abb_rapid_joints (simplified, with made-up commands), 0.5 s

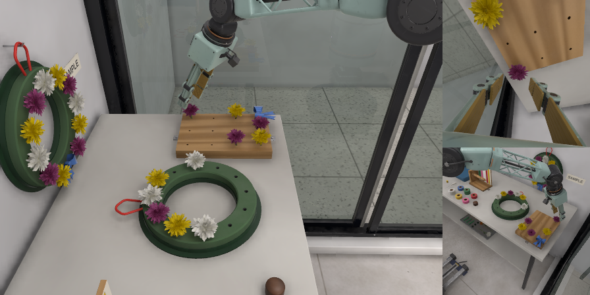R joints 43 61 46 7 49 -16, 930 -786 86, 37 -22 -90, 50 86 0, 69. Torso joints 55. Base. Camera 812 238 655, 2 -80 -61, -100 -2 -1
MoveAbsJ [42.6,60.7,45.9,7.1,48.6,-16.0], v10, fine, tool0;
g_MoveTo 68.7;
Set_torso [55.2];
Set_base [0.0,0.0,0.0];

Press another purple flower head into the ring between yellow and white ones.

MoveAbsJ [42.5,61.9,47.8,7.3,45.5,-16.3], v80, fine, tool0;
